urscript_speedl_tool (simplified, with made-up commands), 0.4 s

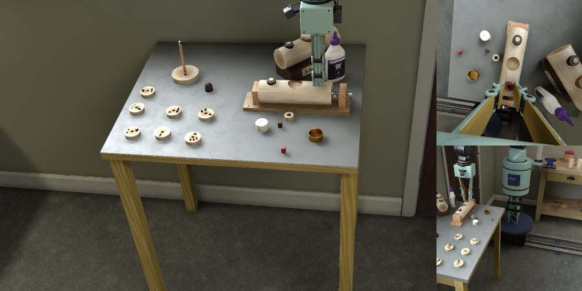R 164 1000 1423, 1 100 0, 18 0 98, 25. Camera 1109, -8 65 76, 99 12 0

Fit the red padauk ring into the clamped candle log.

speedl(in_tool([-0.003, -0.001, 0.008, 0.00, 0.01, -0.56]), a=5)
rq_move(255)
